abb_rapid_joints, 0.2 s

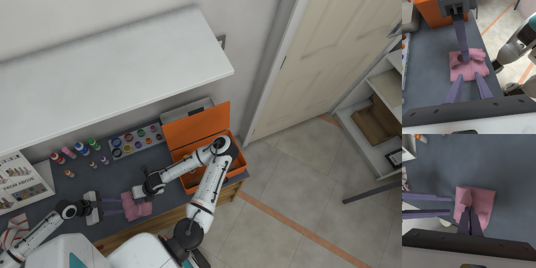R joints 90 67 -124 132 64 -36 94, 341 -150 36, 18 46 -87, -32 -81 -50, 4. L joints 79 21 -101 95 104 -50 -49, 370 -78 48, -22 -51 -83, -92 40 0, 36. Torso joints 357. Base. Camera -14 -242 1281, 31 -26 -91, -65 -76 -1
T_ROB_R: MoveAbsJ [90.2,66.6,-123.7,132.4,64.0,-36.0,93.8], vmax, fine, tool0;
T_ROB_R: g_MoveTo 3.6;
T_ROB_L: MoveAbsJ [78.8,20.8,-101.2,94.7,103.8,-50.5,-49.0], vmax, fine, tool0;
T_ROB_L: g_MoveTo 36.0;
Set_torso [356.8];
Set_base [0.0,0.0,0.0];

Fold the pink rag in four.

T_ROB_R: MoveAbsJ [90.2,66.6,-123.7,132.4,64.0,-36.0,93.7], vmax, fine, tool0;
T_ROB_R: g_MoveTo 3.4;
T_ROB_L: MoveAbsJ [76.9,19.2,-102.1,93.9,101.7,-47.8,-46.3], vmax, fine, tool0;
